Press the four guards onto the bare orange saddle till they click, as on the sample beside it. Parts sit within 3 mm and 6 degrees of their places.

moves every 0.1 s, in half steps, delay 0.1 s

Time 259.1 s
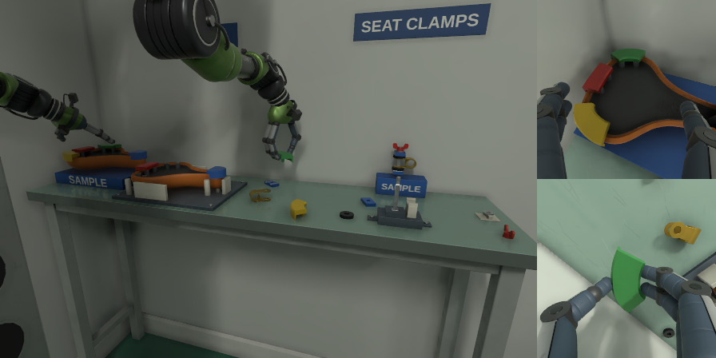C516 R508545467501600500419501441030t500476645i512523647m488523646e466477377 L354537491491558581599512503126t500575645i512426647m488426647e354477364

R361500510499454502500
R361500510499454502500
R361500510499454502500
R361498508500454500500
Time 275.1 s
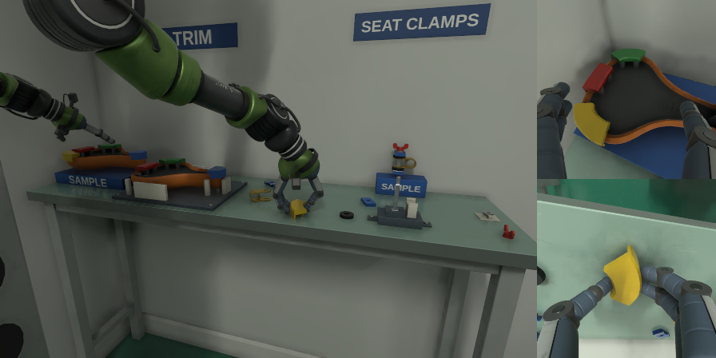C516 R517568420502595531400500506029t500477646i512524647m488523648e448477345 L354537491491558581599512503126t500575645i512426647m488426647e354477364

Rt500513495i500492497m500491496
Rt500517494i500489496m500488496
Rt500515494
R501494498t500515495i500488496m500487496
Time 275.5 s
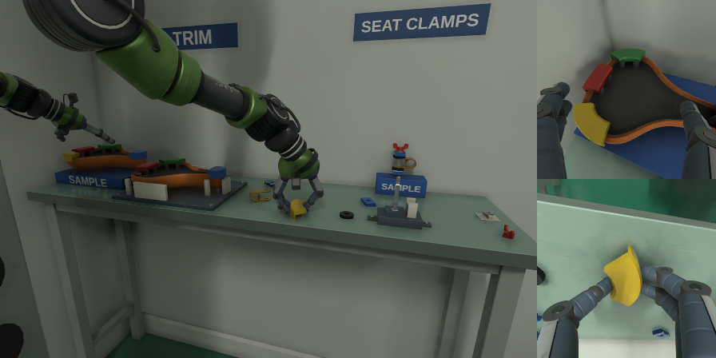C516 R517568420502595531400500506028t500478645i512523646m488523647e448477345 L354537491491558581599512503126t500575645i512426647m488426647e354477364

R498484499
R491464502500496500500
R482444505500492500500t500510497i500492498m500490497
R466424511500488500500
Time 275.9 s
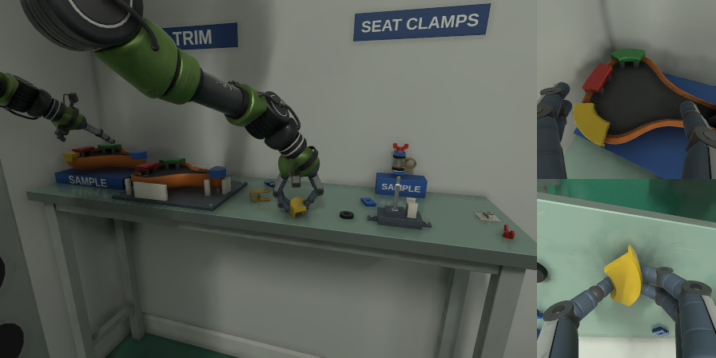C516 R517565421502595531400500505028t500478645i512523646m488523647e447477343 L354537491491558581599512503126t500575645i512426647m488426647e354477364

R449412519500482500500
R428412528500476500500
R412422534500470500500t500511496i500490497m500489497
R395442542500468500500t500513496i500489497m500488497
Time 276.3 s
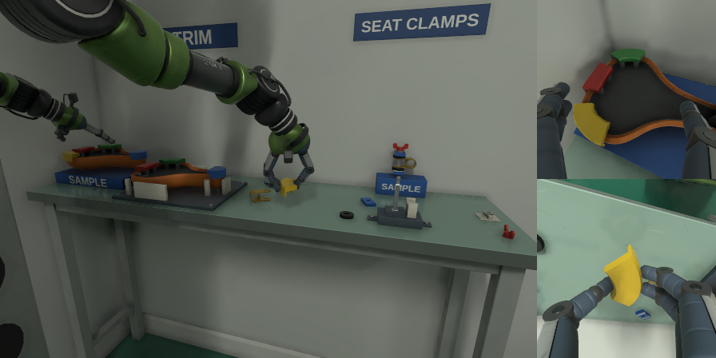C516 R510553423499595531400500497028t500478645i512523646m488523647e445475338 L354537491491558581599512503126t500575645i512426647m488426647e354477364

R382462546500468500500t500515495i500488496m500487496
R374480551499468502500
R368492551501466502500t500514495
R367498553501466502500
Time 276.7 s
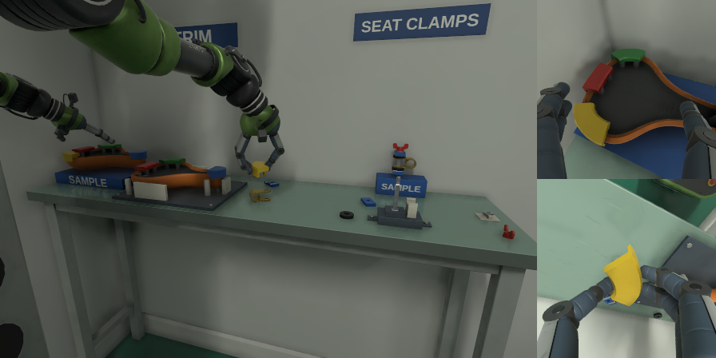C516 R491545430495595529402501479028t500478645i512523646m488523647e450474331 L354537491491558581599512503126t500575645i512426647m488426647e354477364

R365500554501466502500
R365500554499466502500
R365500554499466502500
R365500554500466500500
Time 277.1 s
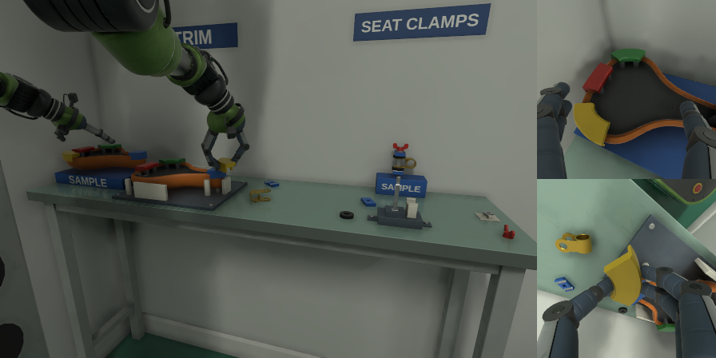C516 R470545439489595528408501461028t500478645i512523646m488523647e459475332 L354537491491558581599512503126t500575645i512426647m488426647e354477364

R365500554500466500500
R363500554499466502500
R362500556499466502500
R365500554499466502500
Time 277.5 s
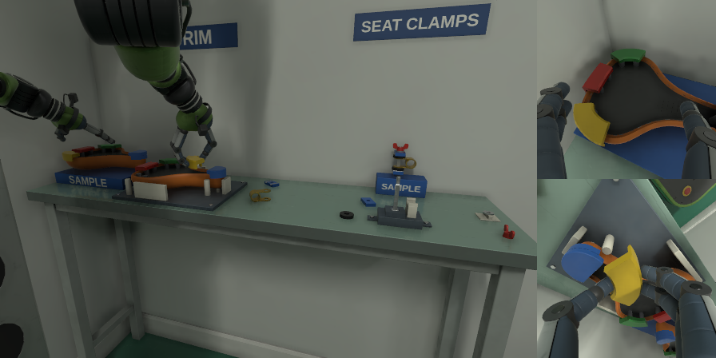C516 R447545448484596525417501444028t500478645i512523646m488523647e464477342 L354537491491558581599512503126t500575645i512426647m488426647e354477364

R367500553500466500500
R377498549499470502500
R391498543501474502500
R417498531501480502500
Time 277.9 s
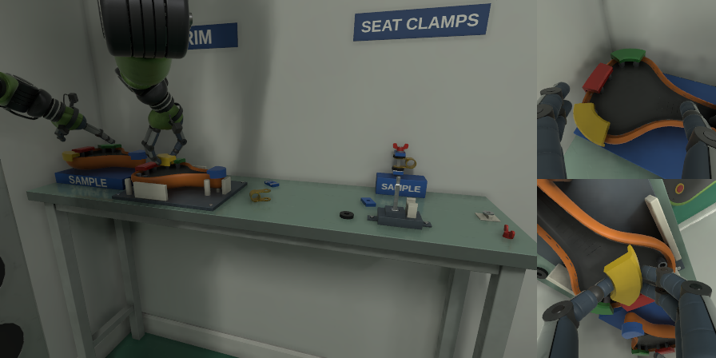C516 R425545457480596521429501429028t500478645i512523646m488523647e461479356 L354537491491558581599512503126t500575645i512426647m488426647e354477364

R442498522500484500500
R468498510t500509498i500492498m500490497
hold
hold
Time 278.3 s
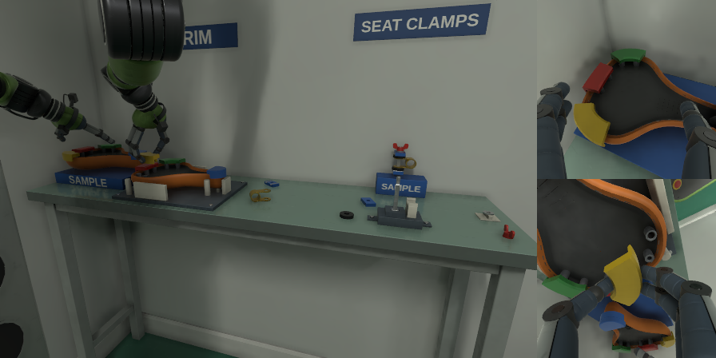C516 R414545461478596519437501423028t500478645i512523646m488523647e457478363 L354537491491558581599512503126t500575645i512426647m488426647e354477364

R500498500501500502500t500511497m500491497
hold
hold
hold
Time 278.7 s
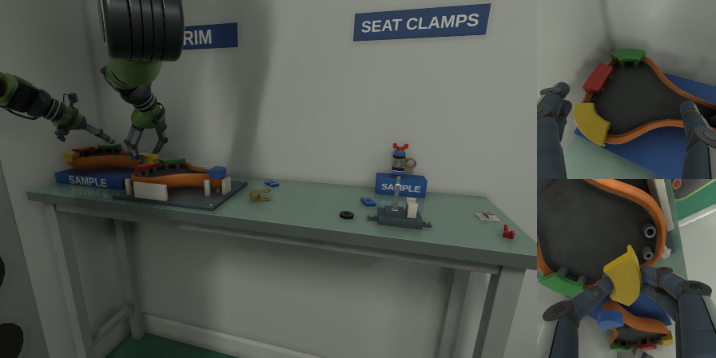C516 R413545462477595519437500422028t500478645i512523646m488522646e457478363 L354537491491558581599512503126t500575645i512426647m488426647e354477364

R498500491
R496502482501500498500
R494506469
R490510460
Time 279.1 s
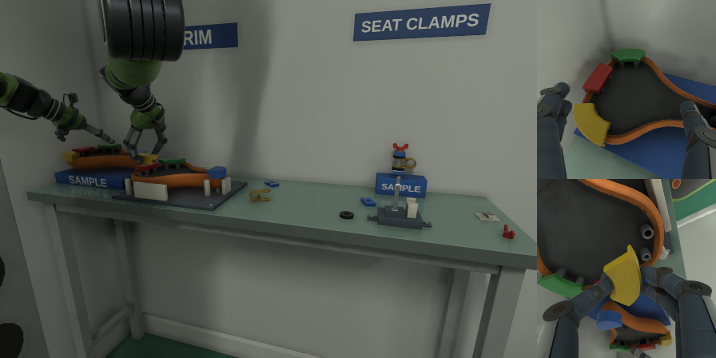C516 R413545460477595519437501422028t500478645i512523646m488522646e457478362 L354537491491558581599512503126t500575645i512426647m488426647e354477364

R488514451501500498500
R487518449
R488522453
R491524464
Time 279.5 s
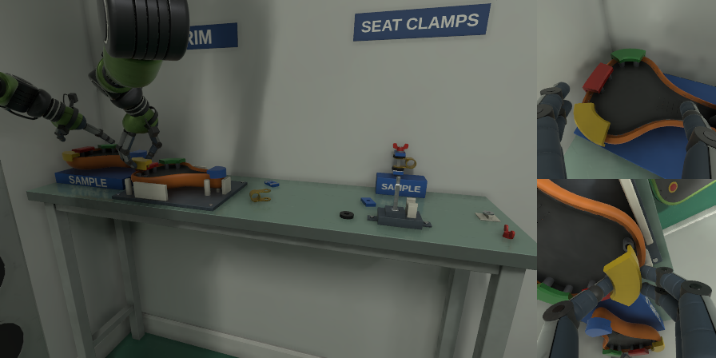C516 R411548452478596520437502423028t500478645i512523646m488522646e460479358 L354537491491558581599512503126t500575645i512426647m488426647e354477364

R496526478
R499526489
R500524494
R499518496
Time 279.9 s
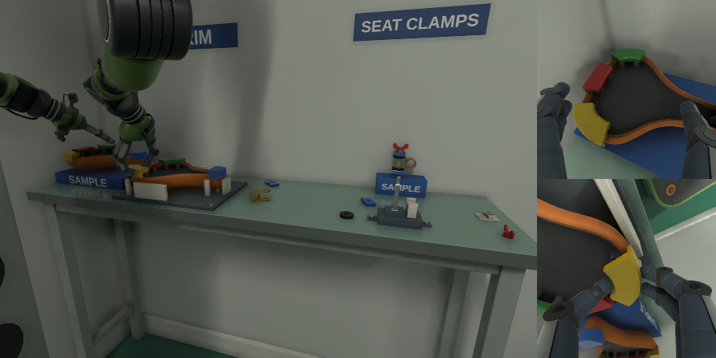C516 R410552450478596520437501422028t500478645i512523646m488522646e460479357 L354537491491558581599512503126t500575645i512426647m488426647e354477364

R501514498
R500510500t500510497
hold
hold
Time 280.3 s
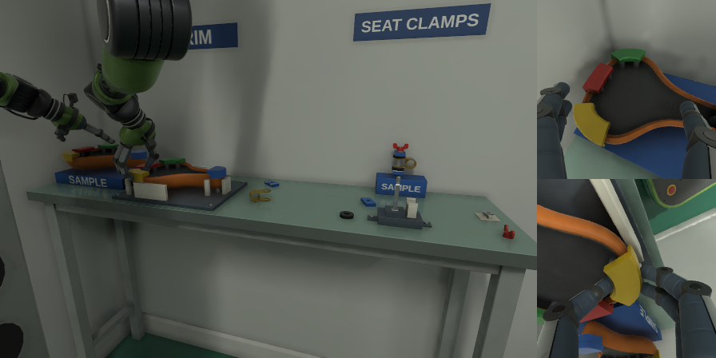C516 R410555450478596520437501422028t500478645i512523646m488523646e460479358 L354537491491558581599512503126t500575645i512426647m488426647e354477364

R501500498t500511496i500491497
Rt500513496i500490497m500489497
Rt500514495i500489496m500488496
Rt500510497i500492498m500491498
R501500498501500498500t500505499i500496499m500495499
Rt500500501i500500501m500500501
Rt500499500i500501500m500501500
